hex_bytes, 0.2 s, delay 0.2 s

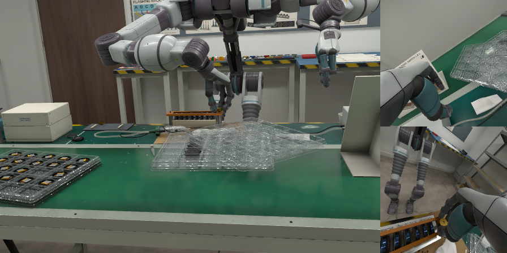R 92 354 1524, 0 100 0, 80 0 59, 21, tips 21 38 153, 34 78 155, 9 81 154. L 440 233 1311, 0 100 -1, 18 1 98, 30, tips 22 -23 153, 22 -93 155, 9 -54 92. Base. Camera 441, -2 27 96, 100 6 0

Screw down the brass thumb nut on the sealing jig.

80580F8047EF7F7B1DE07800800800800800800800800800800800800800800800BF4800800800800800800800800800800800800
